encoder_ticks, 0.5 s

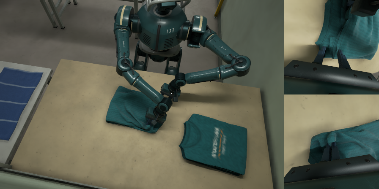R joints 83 -12 -104 52 -110 88 70, 545 36 834, 26 -34 -90, -8 -94 33, 5. L joints 101 44 -120 127 -109 47 86, 382 94 864, 20 -33 -92, -8 -94 32, 39. Torso joints 362. Base. Camera 939 66 1934, -47 -9 -88, -20 98 1
2992,1916,862,2642,796,3047,2840,5,3201,2554,681,3492,812,2582,3023,39,362,0,0,2048

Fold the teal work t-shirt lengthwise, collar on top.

2992,1916,863,2642,796,3047,2840,7,3203,2371,701,3439,840,2727,3128,39,362,0,0,2048
